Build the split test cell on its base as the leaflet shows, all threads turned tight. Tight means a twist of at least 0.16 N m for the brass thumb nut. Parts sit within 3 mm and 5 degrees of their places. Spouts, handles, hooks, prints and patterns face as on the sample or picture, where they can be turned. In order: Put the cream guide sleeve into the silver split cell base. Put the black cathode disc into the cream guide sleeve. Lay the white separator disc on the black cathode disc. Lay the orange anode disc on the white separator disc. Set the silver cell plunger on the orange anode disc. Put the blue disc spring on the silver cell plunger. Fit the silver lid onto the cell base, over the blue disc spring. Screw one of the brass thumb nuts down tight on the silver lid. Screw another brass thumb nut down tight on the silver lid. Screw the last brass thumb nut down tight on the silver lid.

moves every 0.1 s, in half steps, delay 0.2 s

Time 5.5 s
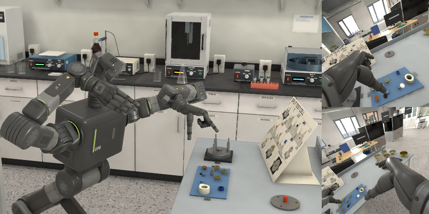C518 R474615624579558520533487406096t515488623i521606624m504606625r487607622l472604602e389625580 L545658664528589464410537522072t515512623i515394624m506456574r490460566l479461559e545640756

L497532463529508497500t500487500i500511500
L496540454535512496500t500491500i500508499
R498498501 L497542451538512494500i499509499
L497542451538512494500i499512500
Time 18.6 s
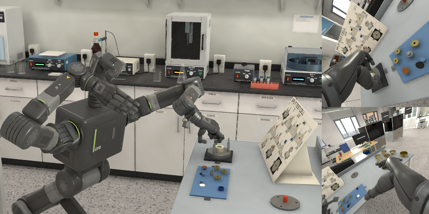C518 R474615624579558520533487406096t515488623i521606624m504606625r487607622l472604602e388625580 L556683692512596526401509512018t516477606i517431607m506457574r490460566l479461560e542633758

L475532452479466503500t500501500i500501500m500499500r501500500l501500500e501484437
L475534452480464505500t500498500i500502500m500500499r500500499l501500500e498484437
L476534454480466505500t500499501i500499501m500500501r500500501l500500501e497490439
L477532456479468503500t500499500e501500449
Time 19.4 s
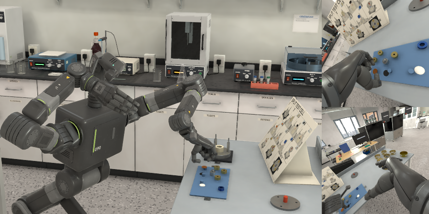C518 R474615624579558520533487406096t515488623i521606624m504606625r487607622l472604602e388625580 L547696673500600502406501467016t517475606i517432608m506457574r490460566l478461560e542629737

L498502501498498501500
L499498503
hold
hold
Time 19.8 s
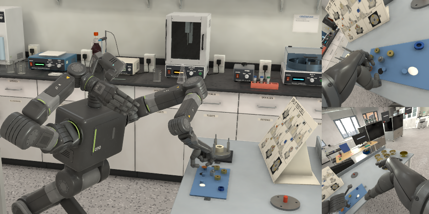C518 R474615624579558520533487406096t515488623i521606624m504606625r487607622l472604602e388624580 L546698672500600500407500463016t517475606i517432608m506457574r490460566l478461560e542630735

hold
hold
L499498503
L500498504
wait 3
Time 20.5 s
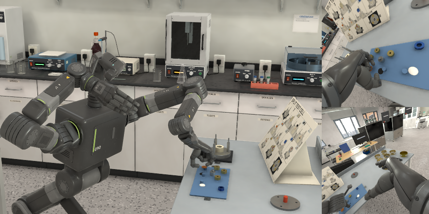C518 R474615624579558520533487406096t515488623i521606624m504606625r487607622l472604602e388625580 L546699672500600500407500463016t517475606i517432608m506457574r490460566l478461560e542630736

L498506501
L498514501
L498528501
L501534502499500498500
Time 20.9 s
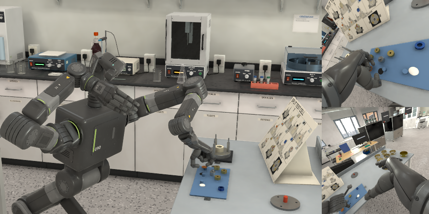C518 R474615624579558520533487406096t515488623i521606624m504606625r487607622l472604602e388625580 L546700672500600500407500464016t517475606i517432608m506457574r490460566l478461560e543631735

L499532503
L499522503
L498512501
L498508501
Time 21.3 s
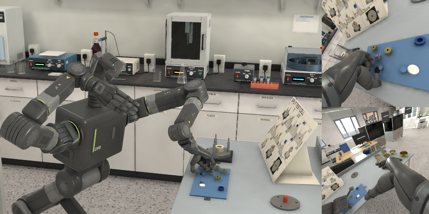C518 R474615624579558520533487406096t515488623i521606624m504606625r487607622l472604602e388625580 L547706672500600500407500464016t517475606i517432608m506457574r490460566l478461560e544634734

hold
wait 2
Lt501495500i500505500
hold
Li501505500
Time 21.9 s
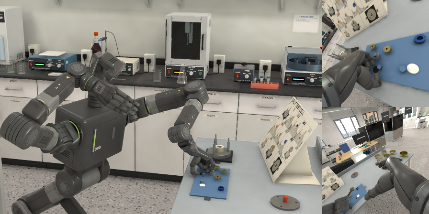C518 R474615624579558520533487406096t515488623i521606624m504606625r487607622l472604602e388624580 L546707672501600500407500463016t517475606i517432608m506457574r490460566l478461560e544635734

Lt500498500i500505500
Li500505500
Lt500501499i500501499
Lt500498498i500502498m500500497r500500498l501500498
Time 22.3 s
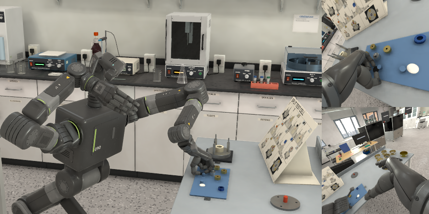C518 R474615624579558520533487406096t515488623i521606624m504606625r487607622l472604602e388624580 L546707672500600500407500464009t517471607i518437608m506457574r490460566l478461560e544634734

Lr500500497
L501498502t501496499i501504499m500500497r500500497l501500497
Lm500500497r500500497
Lt500497499m500500497r500500497l500500498
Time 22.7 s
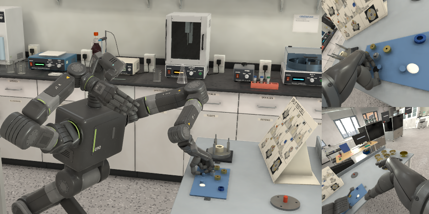C518 R474615624579558520533487406096t515488623i521606624m504606625r487607622l472604602e388625580 L546707672500600500407500464009t517470606i518437607m506457572r490460564l479461558e544635734

Lm500500497r500500497l500500498
hold
Lm500500497r500499498l500499498
L499498503
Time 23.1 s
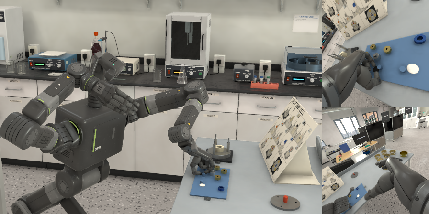C518 R474615624579558520533487406096t515488623i521606624m504606625r487607622l472604602e388625580 L547707672500600500407500464008t518470607i518437608m506457568r490460560l479461555e544635734

L499492503
L499478503m500499499r500499499l500499499
L499462503
L502446508502506499500
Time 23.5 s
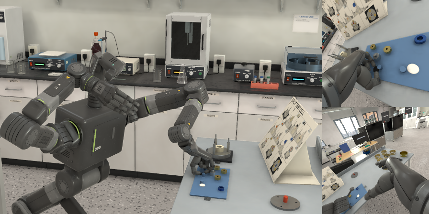C518 R474615624579558520533487406096t515488623i521606624m504606625r487607622l472604602e388625580 L547706672500600500407500464008t518470607i518437608m506457565r490459559l479460553e544634734

L506436518503512498500r499499499
L514438531507520496500e489468545
L521446544509526495500e489472562
L526454552513532495500
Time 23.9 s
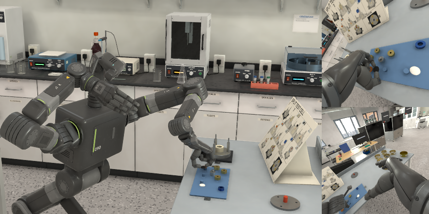C518 R474615624579558520533487406096t515488623i521606624m504606625r487607622l472604602e388624580 L548696674501600501405502468009t518470607i518437608m506456565r490458558l478459553e542629740

L527456558515536494500
L527458558514538492500
L526460557512536493500
L526460557512536493500
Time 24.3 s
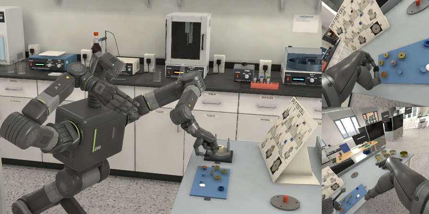C518 R474615624579558520533487406096t515488623i521606624m504606625r487607622l472604602e388625580 L553688684506599509401507490009t518470607i518437608m506456565r490458558l478459552e540627755

L527460558515536494500
L527460558514538492500e473516589
L527466558514536492500
L528478560514536492500
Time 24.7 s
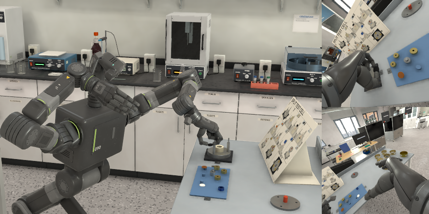C518 R474615624579558520533487406096t515488623i521606624m504606625r487607622l472604602e388625580 L558680695513598515402511515009t518470607i518437608m506456565r490458557l478459552e537629772

L527490563515536494500
L529502566515538494500
L529510566512536493500
L530514564512536493500
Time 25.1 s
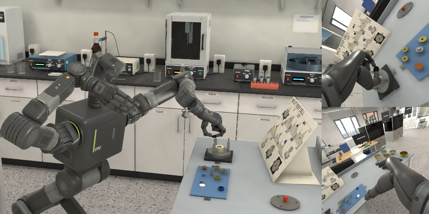C518 R474615624579558520533487406096t515488623i521606624m504606625r487607622l472604602e389625580 L564677707522595520409513539009t518470607i518437608m506456565r490458557l478459552e531638789

L528514560512534493500
L522510545510526494500
L514506531507518496500
L506502515
